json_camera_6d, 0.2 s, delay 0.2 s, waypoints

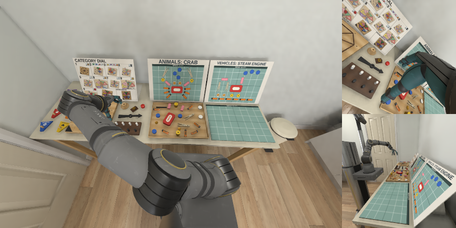R -266 -18 538, 0 53 85, 14 -84 53, 81, tips 13 -10 103, 18 89 104, 3 89 105. Base. Camera 700, 0 -56 -83
{"arm": {"position": [-0.266, -0.018, 0.538], "rotation": [-0.990, -0.119, 0.080, 0.144, -0.837, 0.527], "gripper": 0.081, "thumb": [0.013, -0.010, 0.103], "index": [0.018, 0.089, 0.104], "middle": [0.003, 0.089, 0.105]}, "base": [0.000, 0.000, 0.000]}

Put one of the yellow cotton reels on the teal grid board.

{"arm": {"position": [-0.136, -0.090, 0.502], "rotation": [-0.816, -0.554, 0.165, 0.569, -0.719, 0.400], "gripper": 0.081, "thumb": [0.013, -0.010, 0.103], "index": [0.018, 0.089, 0.104], "middle": [0.003, 0.089, 0.105]}, "base": [0.000, 0.000, 0.000]}
